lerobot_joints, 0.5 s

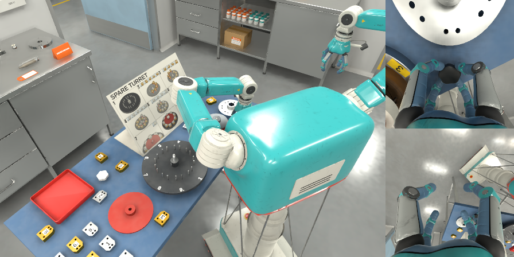R joints 26 138 -12 122 -42 81 111, 278 -410 269, 0 0 -100, 0 100 0, 71, tips 0 -42 123, 42 0 123, 0 42 123, -42 0 123. L joints 91 17 -83 97 -92 79 48, 356 -39 18, 0 -1 -100, 65 -76 1, 32, tips 0 23 123, 23 0 122, 0 -23 122, -23 0 122. Torso joints 410. Base. Camera -421 544 908, 66 -28 -70, -40 -91 -2
{"right_j1.pos": 26.4, "right_j2.pos": 138.3, "right_j3.pos": -11.6, "right_j4.pos": 122.4, "right_j5.pos": -41.9, "right_j6.pos": 81.2, "right_j7.pos": 110.9, "right_grip.pos": 56, "right_thumb_x.pos": 0.0, "right_thumb_y.pos": -42.0, "right_thumb_z.pos": 123.3, "right_index_x.pos": 42.0, "right_index_y.pos": 0.0, "right_index_z.pos": 123.3, "right_middle_x.pos": 0.0, "right_middle_y.pos": 42.0, "right_middle_z.pos": 123.3, "right_ring_x.pos": -42.0, "right_ring_y.pos": 0.0, "right_ring_z.pos": 123.3, "left_j1.pos": 91.2, "left_j2.pos": 17.4, "left_j3.pos": -83.5, "left_j4.pos": 96.7, "left_j5.pos": -92.4, "left_j6.pos": 79.2, "left_j7.pos": 47.8, "left_grip.pos": 25, "left_thumb_x.pos": 0.0, "left_thumb_y.pos": 22.6, "left_thumb_z.pos": 122.5, "left_index_x.pos": 22.6, "left_index_y.pos": 0.0, "left_index_z.pos": 122.2, "left_middle_x.pos": 0.0, "left_middle_y.pos": -22.7, "left_middle_z.pos": 122.3, "left_ring_x.pos": -22.7, "left_ring_y.pos": 0.0, "left_ring_z.pos": 122.1, "t1.pos": 409.6, "forward.pos": 0.0, "left.pos": 0.0, "turn_left.pos": 0.0}

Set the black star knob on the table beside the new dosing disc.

{"right_j1.pos": 26.4, "right_j2.pos": 138.3, "right_j3.pos": -11.6, "right_j4.pos": 122.4, "right_j5.pos": -41.9, "right_j6.pos": 81.2, "right_j7.pos": 110.9, "right_grip.pos": 56, "right_thumb_x.pos": 0.0, "right_thumb_y.pos": -41.8, "right_thumb_z.pos": 123.4, "right_index_x.pos": 42.5, "right_index_y.pos": 0.0, "right_index_z.pos": 123.6, "right_middle_x.pos": 0.0, "right_middle_y.pos": 42.4, "right_middle_z.pos": 123.6, "right_ring_x.pos": -42.5, "right_ring_y.pos": 0.0, "right_ring_z.pos": 123.6, "left_j1.pos": 91.4, "left_j2.pos": 17.6, "left_j3.pos": -83.3, "left_j4.pos": 96.7, "left_j5.pos": -92.3, "left_j6.pos": 79.4, "left_j7.pos": 47.7, "left_grip.pos": 32, "left_thumb_x.pos": 0.0, "left_thumb_y.pos": 27.5, "left_thumb_z.pos": 123.0, "left_index_x.pos": 27.3, "left_index_y.pos": 0.0, "left_index_z.pos": 122.8, "left_middle_x.pos": 0.0, "left_middle_y.pos": -27.3, "left_middle_z.pos": 122.7, "left_ring_x.pos": -27.5, "left_ring_y.pos": 0.0, "left_ring_z.pos": 122.6, "t1.pos": 409.6, "forward.pos": 0.3, "left.pos": 0.0, "turn_left.pos": 0.0}
